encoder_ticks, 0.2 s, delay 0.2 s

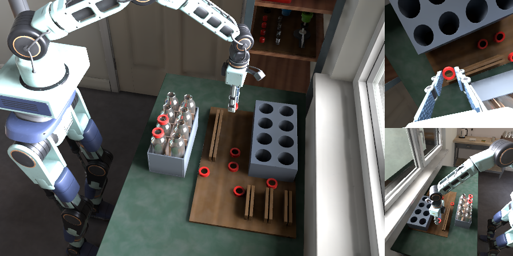R joints -16 60 5 71 -5 49 27, 614 203 117, 1 1 -100, -8 -100 -1, 36. Torso joints 452. Base. Camera 669 -811 1101, -13 65 -75, 98 21 1
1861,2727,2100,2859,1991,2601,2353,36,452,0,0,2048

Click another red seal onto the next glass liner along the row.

1893,2542,2105,3075,1997,2576,2334,26,452,0,0,2048
